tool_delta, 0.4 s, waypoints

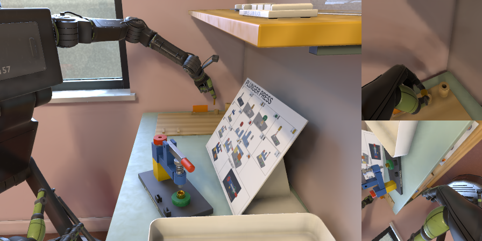R -269 402 497, 6 -17 98, 44 89 13, 96, tips 15 -12 123, 21 106 124, 4 106 125, -13 107 122, -28 104 102. L 149 396 1311, 46 89 -3, -6 -1 -100, 3, tips 15 -34 124, 16 -61 125, 7 -45 64, -10 -41 57, -22 -41 52. Base. Camera 504, -1 37 93, 100 3 0

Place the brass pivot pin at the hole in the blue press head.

R500500500500500500500 L501504494499499501497t501485495i502515495m500500499r500497498l500499499 B500500500
